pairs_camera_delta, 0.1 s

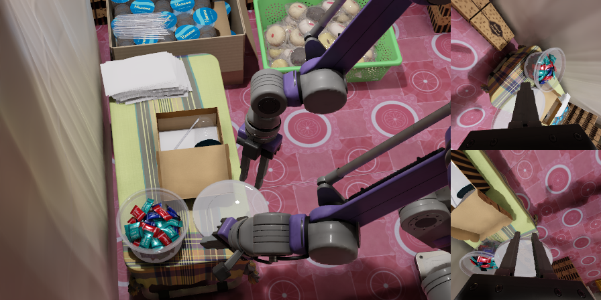R 54 61 1510, -11 70 71, 86 42 -28, 24. L -34 182 1422, -48 17 86, -72 -64 -28, 0. Camera 1619, 1 -57 -82

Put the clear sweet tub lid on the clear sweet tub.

R: position x=-31 y=-7 z=-9 rotation rx=-0.4 ry=-2.2 rz=-2.1 grip=-1 | L: position x=-22 y=-6 z=-10 rotation rx=+0.0 ry=-1.7 rz=-2.5
